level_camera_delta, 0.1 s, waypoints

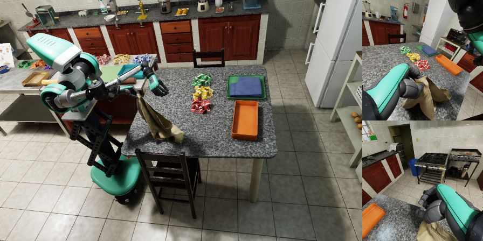R -211 888 1253, 64 77 -4, -6 0 -100, 13, tips 16 31 125, 21 60 125, 4 60 125, -13 60 121, -28 62 109. L -437 973 1335, 65 63 -42, -54 0 -84, 0, tips 10 -52 118, 20 -56 125, 2 -63 128, -13 -52 122, -28 -52 109. Base. Camera 2109, -9 68 73, 99 13 0

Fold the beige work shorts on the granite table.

R500500500500500500502t500500499i500502500m500502501r500502500l500502500 L500500500t510480488i500521490m502517492r500501500l500499500 B500501499
